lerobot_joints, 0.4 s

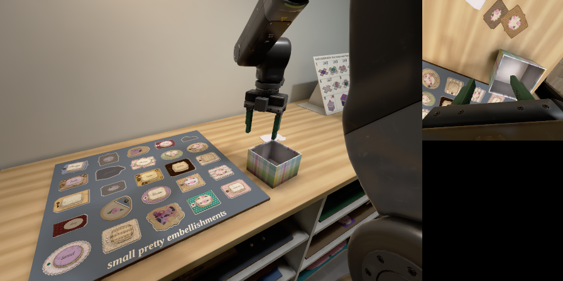R joints 16 37 88 3 57 43, 500 -184 118, -3 6 -100, -88 -48 0, 72. Torso joints 461. Base. Camera 84 215 403, 77 -41 -49, -48 -88 -1
{"j1.pos": 16.1, "j2.pos": 37.2, "j3.pos": 88.2, "j4.pos": 3.4, "j5.pos": 57.0, "j6.pos": 43.3, "grip.pos": 65, "t1.pos": 460.9, "forward.pos": 0.0, "left.pos": 0.0, "turn_left.pos": 0.0}

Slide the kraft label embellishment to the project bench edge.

{"j1.pos": 27.3, "j2.pos": 42.9, "j3.pos": 82.8, "j4.pos": 0.0, "j5.pos": 54.5, "j6.pos": 15.6, "grip.pos": 65, "t1.pos": 460.9, "forward.pos": 0.0, "left.pos": -0.1, "turn_left.pos": 0.0}
